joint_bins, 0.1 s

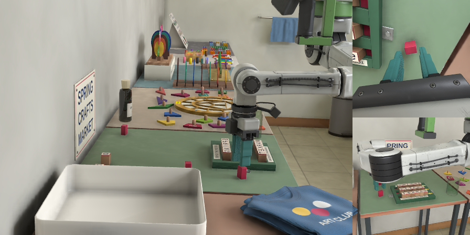R joints -102 85 93 100 -84 -88 -20, 618 355 55, 0 0 -100, -38 93 0, 35. Torso joints 327. Base. Camera 769 1767 508, 2 -97 -24, -100 -3 3

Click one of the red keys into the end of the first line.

128 126 130 127 130 129 128 94 128 128 128 128
